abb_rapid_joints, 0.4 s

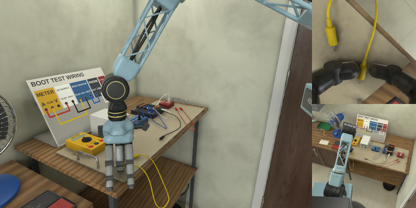R joints 14 55 21 100 -33 32 -85, 726 22 16, -2 1 -100, -39 92 1, 13, tips 0 -20 158, 30 121 160, 0 17 160, -30 125 157. Torso joints 596. Base. Camera 449 605 452, 24 -92 -32, -97 -26 0
MoveAbsJ [14.1,55.3,21.4,100.0,-33.2,32.5,-85.3], vmax, fine, tool0;
g_MoveTo 13.4;
Set_thumb [0.0,-19.6,158.1];
Set_index [30.3,121.5,159.9];
Set_middle [0.0,17.1,160.0];
Set_ring [-30.3,124.6,156.6];
Set_torso [596.1];
Set_base [0.0,0.0,0.0];

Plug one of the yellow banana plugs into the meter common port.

MoveAbsJ [14.3,54.9,21.6,100.1,-33.0,32.8,-85.4], vmax, fine, tool0;
g_MoveTo 1.2;
Set_thumb [0.0,-14.2,157.4];
Set_index [30.3,125.5,156.1];
Set_middle [0.0,9.2,160.0];
Set_ring [-30.3,124.2,156.6];
Set_base [-0.1,0.0,0.0];
